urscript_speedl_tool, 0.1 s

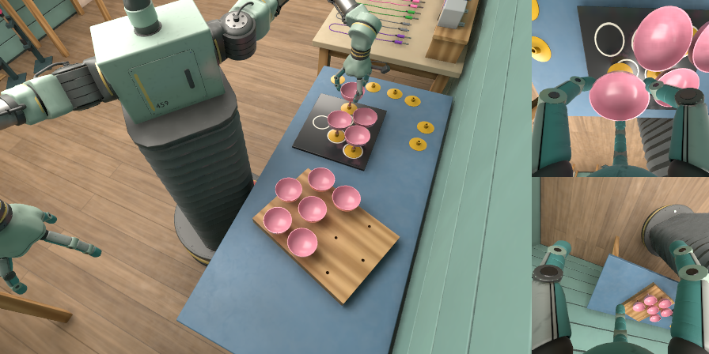R -462 566 206, 0 100 0, 53 0 85, 142, tips 0 -82 147, 71 41 147, -71 41 147. L 254 801 866, 1 100 0, 10 0 -100, 75, tips 0 44 146, 40 -23 146, -40 -23 146. Base. Camera 952, -6 84 54, 100 8 0

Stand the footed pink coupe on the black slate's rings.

speedl(in_tool([0.000, 0.000, 0.000, 0.00, 0.00, 0.00]), a=5) # right
rq_move(0) # right
set_thumb([0.000, 0.000, 0.000]) # right
set_index([0.000, 0.000, 0.000]) # right
set_middle([0.000, 0.000, 0.000]) # right
speedl(in_tool([-0.012, 0.009, -0.002, 0.01, 0.02, 0.04]), a=5) # left
rq_move(147) # left
set_thumb([0.000, 0.000, 0.000]) # left
set_index([0.000, 0.000, 0.000]) # left
set_middle([0.000, 0.000, 0.000]) # left
set_base([0.000, 0.000, 0.00])
